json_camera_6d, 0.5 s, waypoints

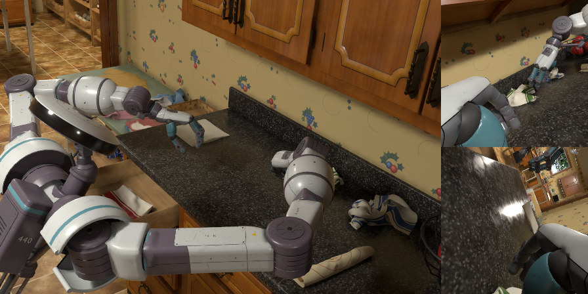R 244 109 1847, 27 55 79, -74 -41 53, 39, tips 21 29 153, 30 88 155, 5 88 155. L -111 -4 1890, 34 89 28, -93 36 -2, 35, tips 21 -30 153, 30 -86 154, 6 -86 154. Base. Camera 1957, 6 -88 -47
{"right": {"position": [0.244, 0.109, 1.847], "rotation": [-0.614, 0.731, -0.299, -0.743, -0.407, 0.530], "gripper": 0.039, "thumb": [0.021, 0.029, 0.153], "index": [0.030, 0.088, 0.155], "middle": [0.005, 0.088, 0.155]}, "left": {"position": [-0.111, -0.004, 1.890], "rotation": [0.118, 0.260, -0.958, -0.931, 0.364, -0.015], "gripper": 0.035, "thumb": [0.021, -0.030, 0.153], "index": [0.030, -0.086, 0.154], "middle": [0.006, -0.086, 0.154]}, "base": [0.000, 0.000, 0.000]}

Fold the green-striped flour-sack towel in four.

{"right": {"position": [0.249, 0.118, 1.888], "rotation": [-0.518, 0.778, -0.356, -0.814, -0.321, 0.484], "gripper": 0.039, "thumb": [0.021, 0.029, 0.153], "index": [0.030, 0.088, 0.155], "middle": [0.005, 0.088, 0.155]}, "left": {"position": [-0.111, -0.004, 1.890], "rotation": [0.117, 0.259, -0.959, -0.931, 0.365, -0.015], "gripper": 0.036, "thumb": [0.021, -0.031, 0.153], "index": [0.030, -0.086, 0.154], "middle": [0.006, -0.086, 0.154]}, "base": [0.000, 0.000, 0.000]}
